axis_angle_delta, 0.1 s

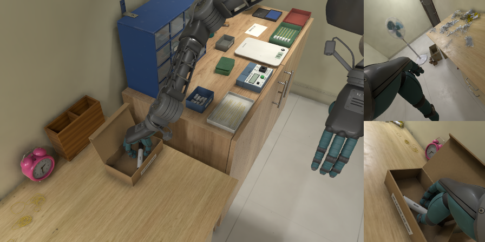R 478 -551 -10, 0 -1 -100, 54 -84 1, 24, tips 15 27 124, 24 66 125, 7 67 125, -10 41 62. L 457 -47 315, 0 0 -100, -100 0 0, 96, tips 15 12 123, 21 -106 124, 4 -106 125, -13 -107 122. Base. Camera 934 -108 786, -60 -36 -72, -51 86 -1

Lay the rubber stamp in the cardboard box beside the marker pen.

right position: -0.1 0.2 1.9; thumb: 0.0 -0.1 0.0; index: 0.0 0.0 0.0; middle: 0.0 0.0 0.0; ring: 0.0 0.0 0.4
left position: 0.0 0.0 0.0
base: 0.0 0.0 0.0
